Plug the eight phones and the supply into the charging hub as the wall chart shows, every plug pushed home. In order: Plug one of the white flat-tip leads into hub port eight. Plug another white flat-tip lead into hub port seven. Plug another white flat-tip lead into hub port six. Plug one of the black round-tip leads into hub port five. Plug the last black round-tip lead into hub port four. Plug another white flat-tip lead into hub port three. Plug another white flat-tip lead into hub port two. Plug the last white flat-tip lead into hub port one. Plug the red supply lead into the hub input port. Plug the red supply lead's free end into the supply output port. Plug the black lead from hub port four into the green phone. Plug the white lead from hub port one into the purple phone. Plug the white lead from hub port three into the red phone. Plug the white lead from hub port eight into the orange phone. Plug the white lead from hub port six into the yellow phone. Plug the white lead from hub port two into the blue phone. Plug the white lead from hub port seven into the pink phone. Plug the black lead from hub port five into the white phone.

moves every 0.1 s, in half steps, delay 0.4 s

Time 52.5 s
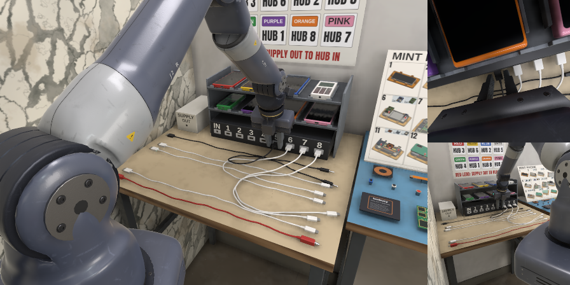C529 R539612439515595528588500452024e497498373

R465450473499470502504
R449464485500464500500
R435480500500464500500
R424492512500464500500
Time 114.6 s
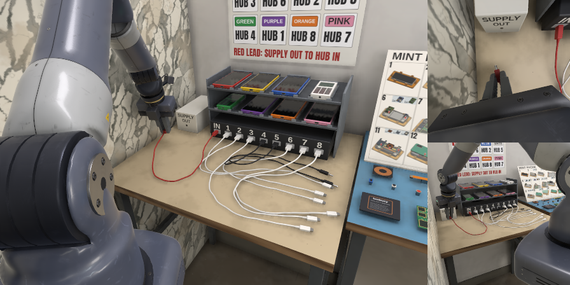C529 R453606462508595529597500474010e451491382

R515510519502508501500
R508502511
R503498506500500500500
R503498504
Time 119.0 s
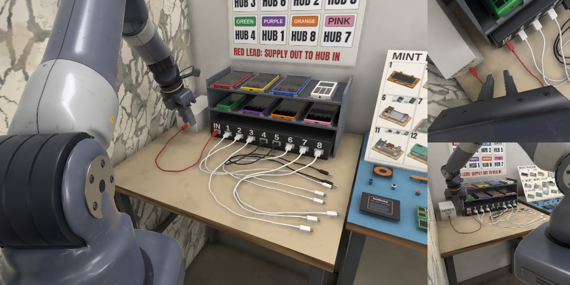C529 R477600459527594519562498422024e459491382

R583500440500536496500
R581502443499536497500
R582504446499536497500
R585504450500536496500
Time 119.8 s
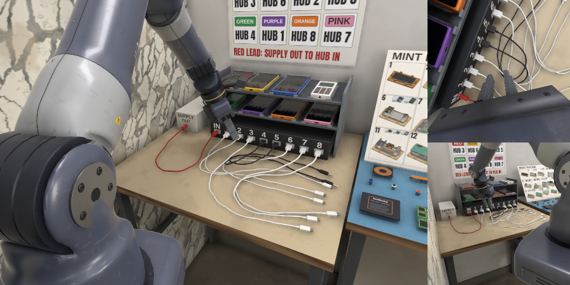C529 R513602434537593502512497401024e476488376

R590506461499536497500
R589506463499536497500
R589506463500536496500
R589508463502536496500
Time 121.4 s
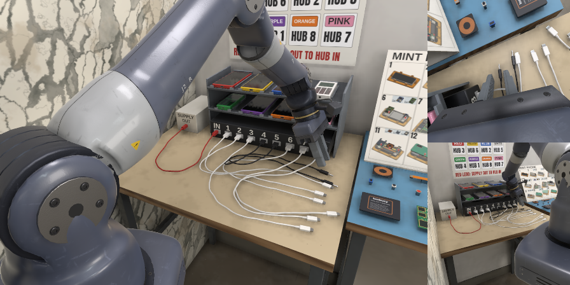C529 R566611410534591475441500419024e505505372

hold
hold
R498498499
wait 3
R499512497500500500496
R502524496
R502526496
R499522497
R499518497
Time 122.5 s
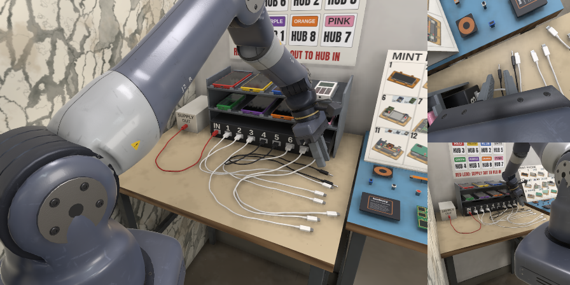C529 R566611410534591476442500419023e505506373

R499516497
R499510497
R498506499500500500481
hold
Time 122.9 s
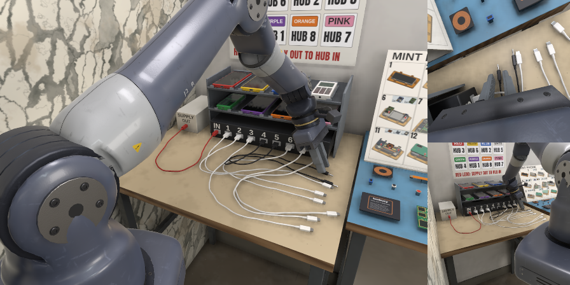C529 R567616410534591475442500419020e506509373

hold
hold
hold
hold
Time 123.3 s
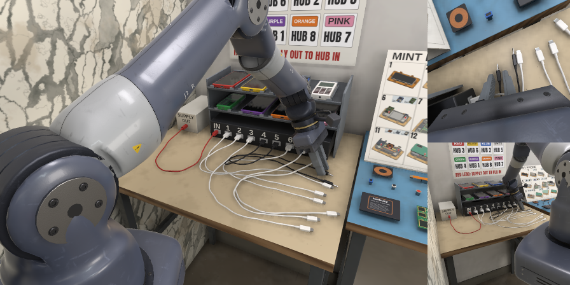C529 R567618410535591476442501419015e507510374

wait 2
R495486493499496502500
R494464490499490502500
R490444493500480500500
R480440492500472500500
R462450498500466500500
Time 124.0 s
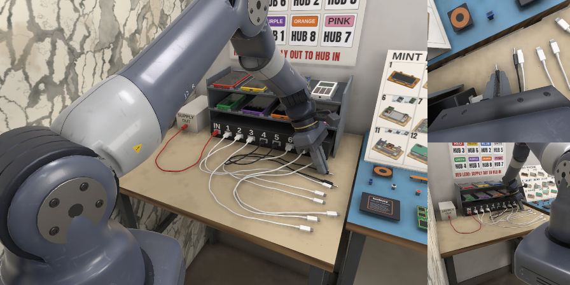C529 R567618410535591476442501419008e507510374

R447464506500466500500
R434478513500466500500
R428484517499464502500
R425486519499464502500
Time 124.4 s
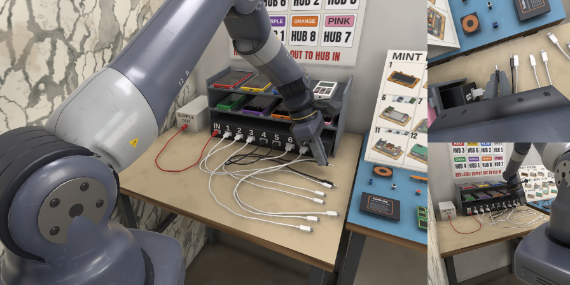C529 R564608408538591481454500411008e503499370

R425486519500464500500
R426486520502464501500
R427486523501466503500
R432488527499466502500
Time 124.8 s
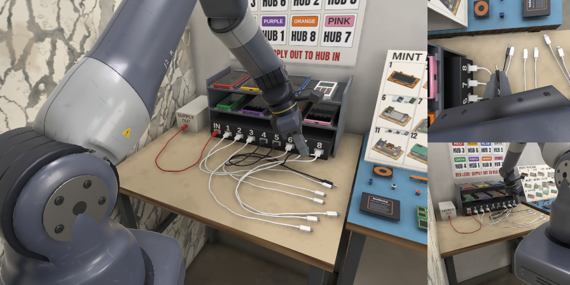C529 R549602411542591492482500402008e492487367

R433488533500464500500
R436486536502464501500
R436486541500464500500
R438488545500466500500
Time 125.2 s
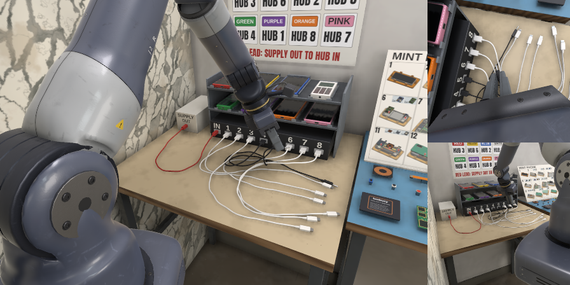C529 R535600416542591502505500400008e485482366

R442488546501466503500
R445488550501464503500
R445486557500464500500
R446486560500464500500
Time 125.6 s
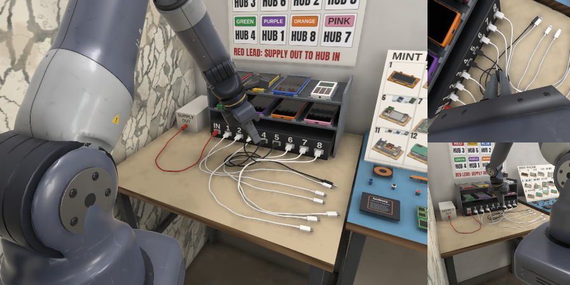C529 R521597424540590513532500405008e477479366

R448486561502464501500
R449488559502466501500
R451488560500466500500
R460490560500464500500
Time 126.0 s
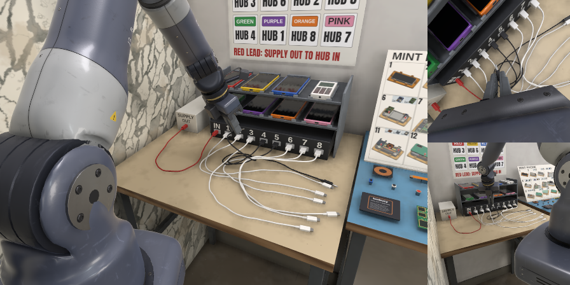C529 R508595435535591523556500417008e472478368

R474494559501466503500
R495498549501474503500
R512500538502484501500
R515500524
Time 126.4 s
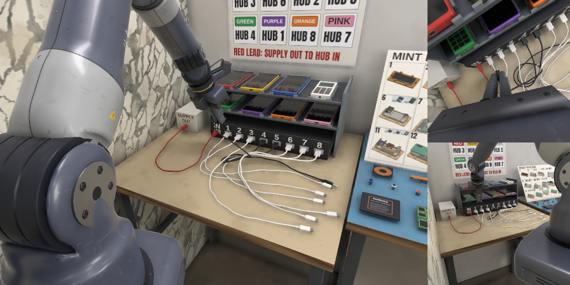C529 R497592448528591532576500434008e468480371

R510498512500498500500
R504498505
hold
R502498501
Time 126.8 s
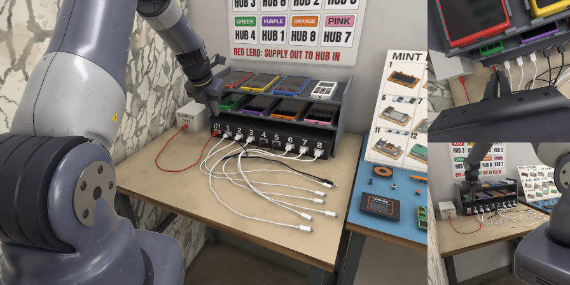C529 R494592459520591536587500451008e469484375

hold
hold
hold
hold
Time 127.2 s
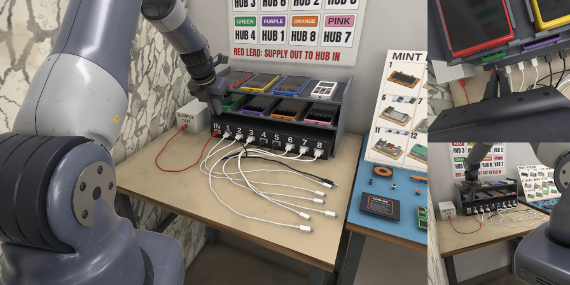C529 R496592461520591537587500451008e470486376

hold
hold
hold
hold
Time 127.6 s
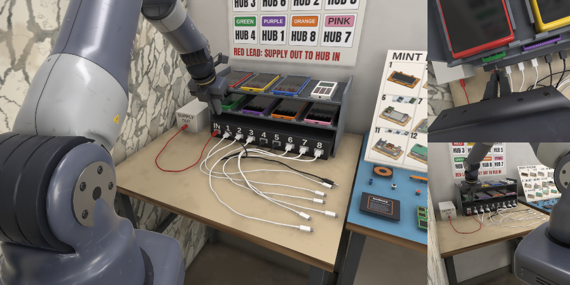C529 R496592462520591537587500451008e470486376

hold
hold
hold
R503498504
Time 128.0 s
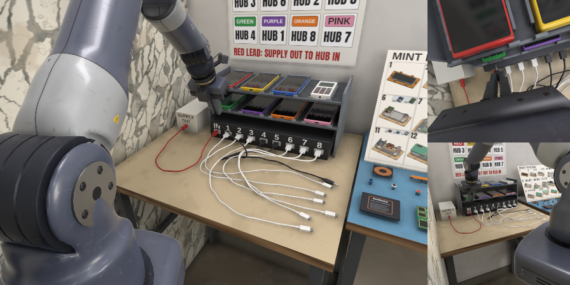C529 R496592462520591537587500451008e470486376

R505498507
R505498507
R505498507
R506500510
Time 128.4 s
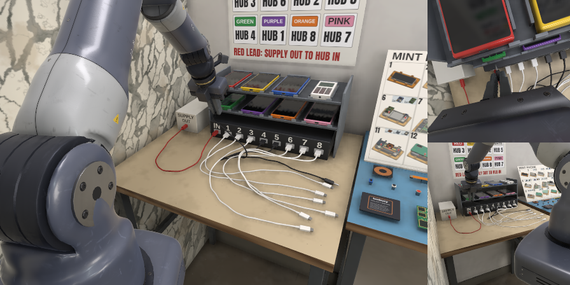C529 R496592462520591537587500451008e470486376

R508500511
R508498511
R510500516503500499500
R510500516
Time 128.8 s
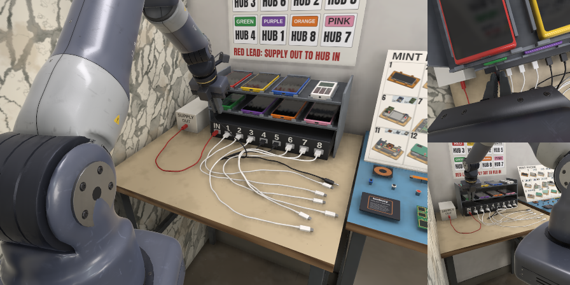C529 R497592464520591536587500451008e470488377

R510500516
hold
hold
hold
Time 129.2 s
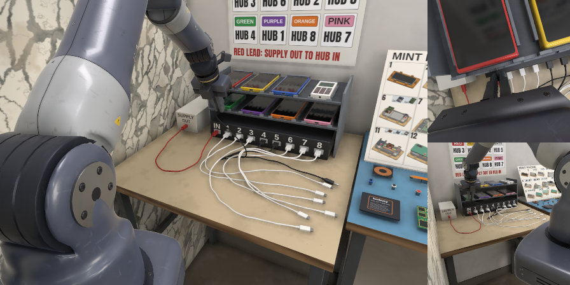C529 R498591466520591536587500451008e471489378

hold
hold
hold
R500500500
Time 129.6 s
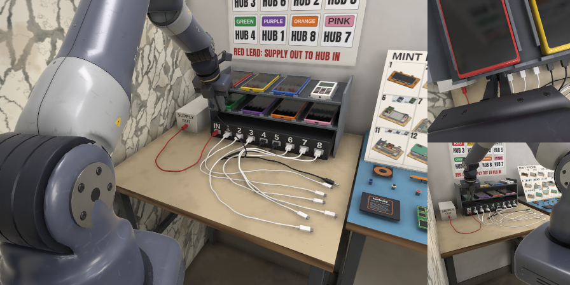C529 R499591467520591536587500451008e471490379

R496500495
R497500494
hold
hold
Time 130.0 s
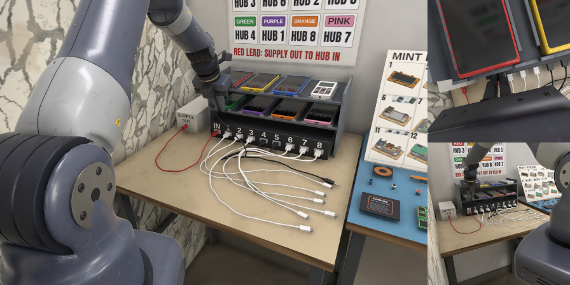C529 R499591467520591536587500451008e471490379

hold
R500500496497500501514
R498500495499500502509
R499498497500500500500
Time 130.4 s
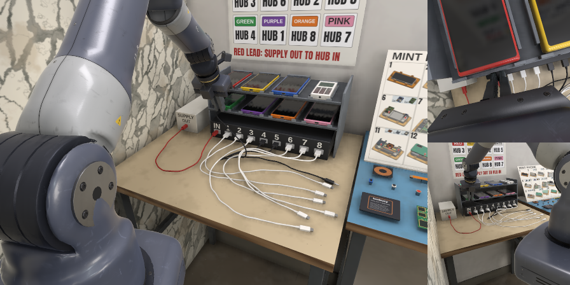C529 R499592467521590538587500451008e471489378

hold
R494494490
R484486469500504500500
R477480454500512500500
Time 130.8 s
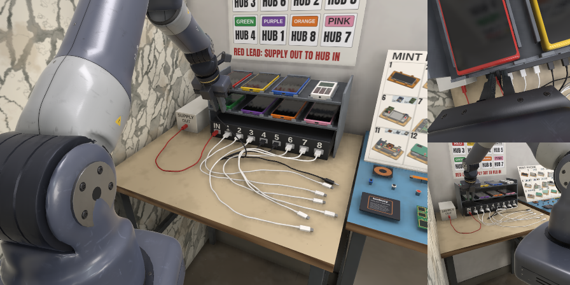C529 R498592466520591537587500451017e471489378

R472484445500524500500
R479490441500532500500
R491492439500536500500
R506498440500536500494
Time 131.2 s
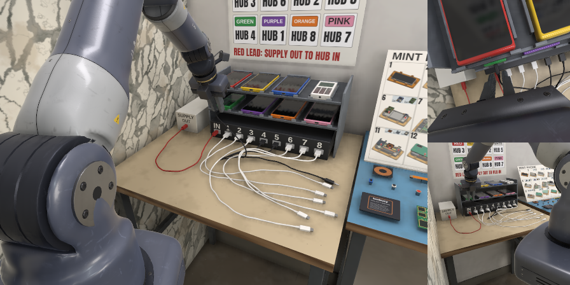C529 R496590462521591536586500449017e470487376

R522504441500536500500
R535510442500536500500
R543510443500536500500
R547512444498536499500
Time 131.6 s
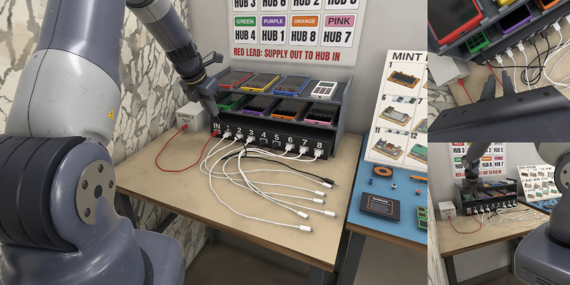C529 R493588450529591531572500430016e465479370

R549514444498536499500
R547514448500536500500
R549514449500536500500
R552514448500536500500
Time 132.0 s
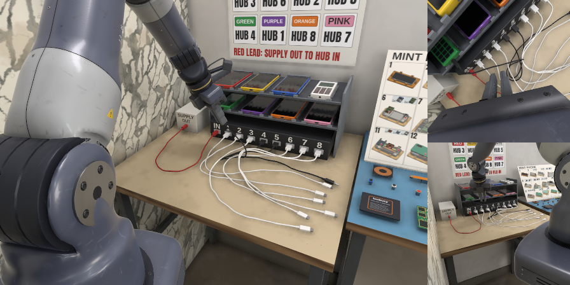C529 R501590438536591522550501414011e467477368

R552514453500536500500
R554514456500536500500
R555514459498536499500
R556514462499534497500
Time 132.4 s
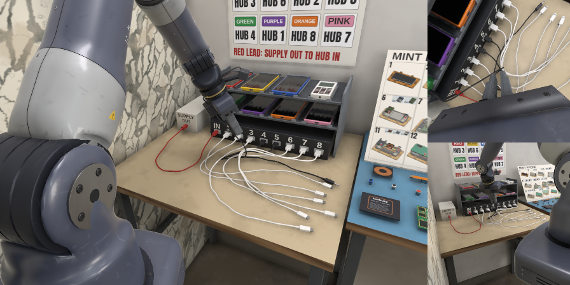C529 R513594425541591510522500403011e473478367

R558514463501536498500
R559512465500536500500
R560514468500534500500
R562514472500534500500
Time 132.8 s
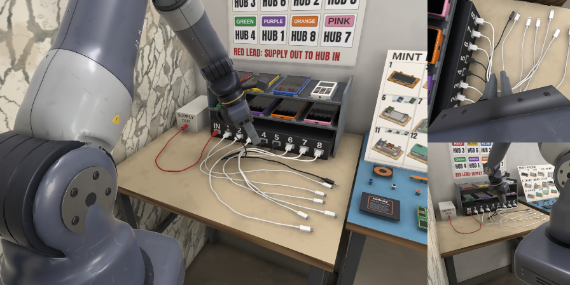C529 R524597418542591499498500400011e477480367

R561514473500536500500
R561514473500536500500
R561514473501536498500
R559516474501536498500
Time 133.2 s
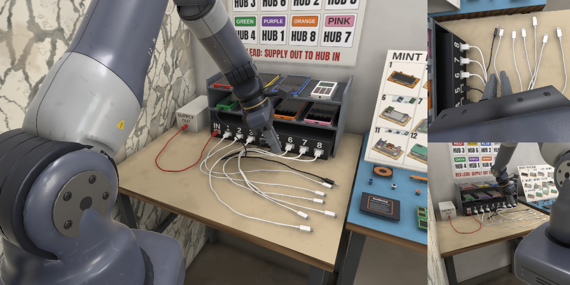C529 R539601410540591487469500405011e488485368

R555520472498534499500
R543524473498528499500
R529526475500522500500
R517522480501514498500
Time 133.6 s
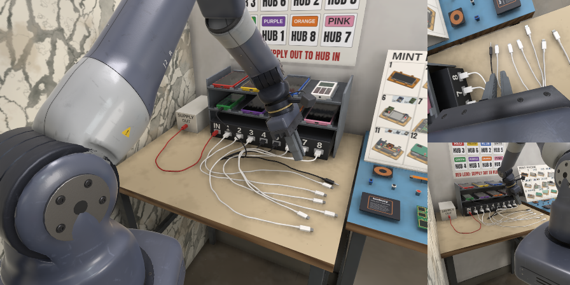C529 R552604405535591477444500417011e497492369

R507512490
R503504495500500500500
R502500496
R502500496
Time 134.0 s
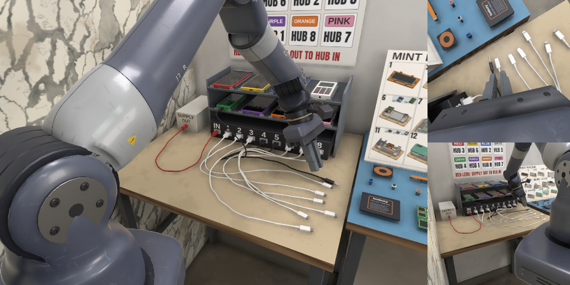C529 R559610400530591471431500428011e503499369

R499500497
hold
hold
hold
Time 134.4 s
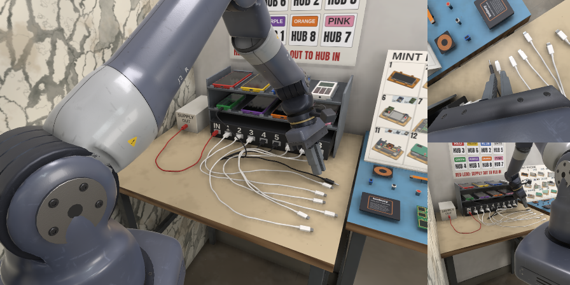C529 R560611399530591471431500428011e504499369

R499516497
R497530496
R497532496
R498524499500500500519
R498514499
hold
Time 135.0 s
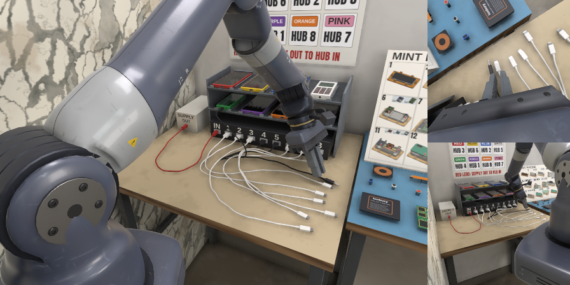C529 R560613399530591470431500428011e504500369

hold
hold
hold
R502498496501500498489
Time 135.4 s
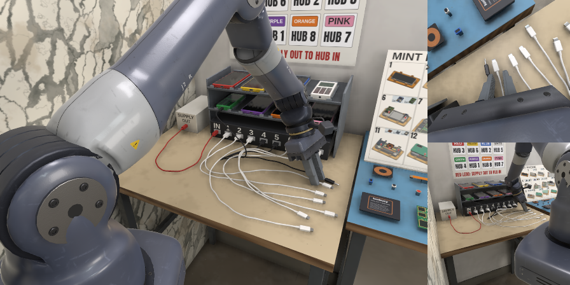C529 R560618399530591470431500428029e505504371

R507498490
R515498485
R515502483
R512504486
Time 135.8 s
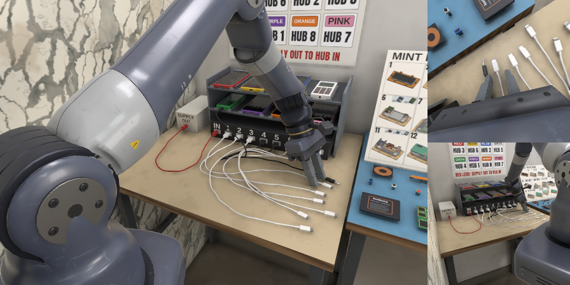C529 R560618399530591470431500428030e505504371

R507502490
R504502493500500500481
hold
hold
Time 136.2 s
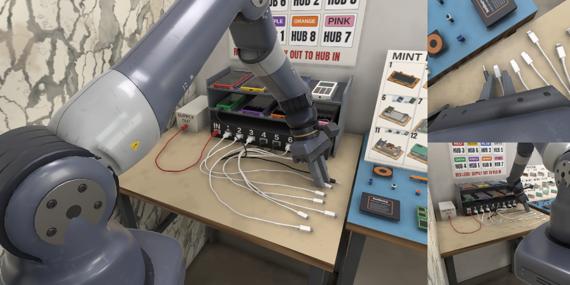C529 R563618396531591471431500428019e507503369

hold
hold
hold
hold
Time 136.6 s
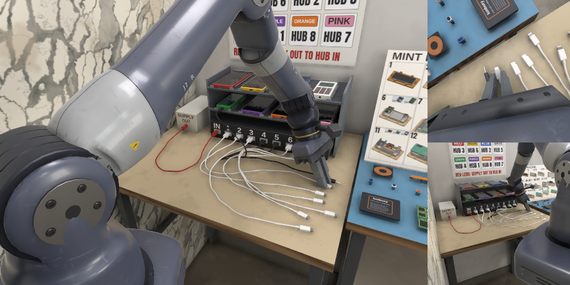C529 R563618396531591471431501428011e507503369

hold
hold
R499484497499496502500
R501464498499490502500
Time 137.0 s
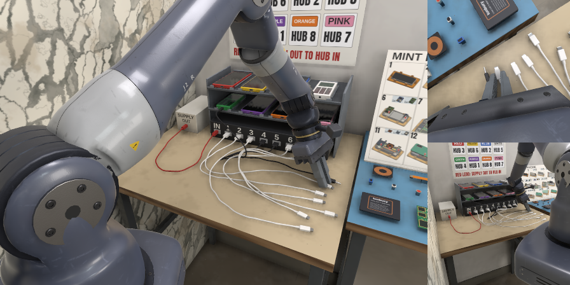C529 R563618396531591471431501428011e507503369

R499448502500480500500
R495448504500470500500
R486454510500466500500
R475464514500464500500
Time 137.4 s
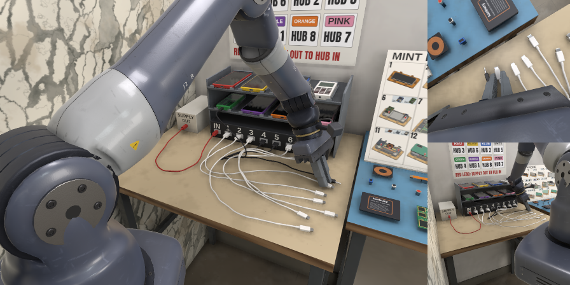C529 R564614395531591472434500425011e507501368

R464474517500464500500
R458480521500464500500
R454484523500466500500
R450486526502466501500
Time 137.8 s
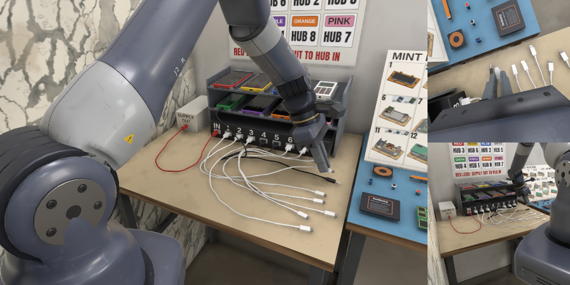C529 R561605398538591480454500411011e501491364

R448488527502464501500
R450488526499466502500
R453486530499466502500
R455488531502464501500
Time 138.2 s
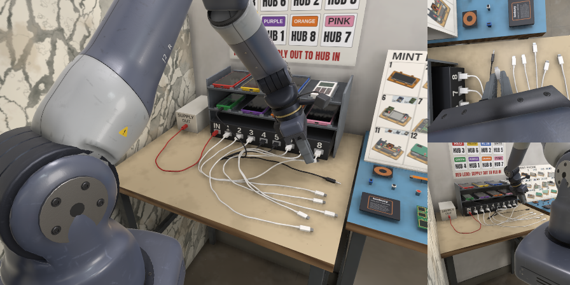C529 R552602402541590489476500403011e496486363

R456488533502464501500
R458488537500466500500
R461488540500466500500
R463488541500464500500
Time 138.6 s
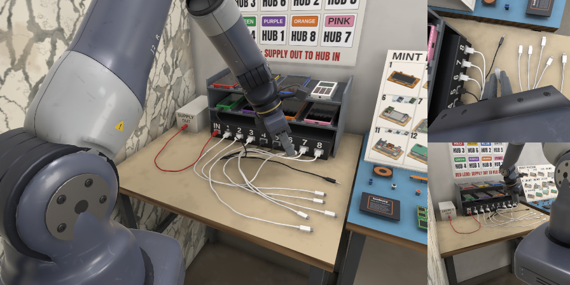C529 R542599408542591501502500400011e489481363

R464488542500464500500
R465488545502464501500
R465488549502464501500
R467488550500464500500
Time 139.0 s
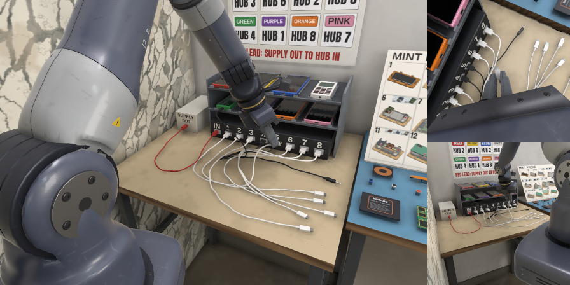C529 R531596418540591513532500405011e483478363

R468488549499464502500
R468488549501466503500
R470488550502464501500
R471490550500464500500
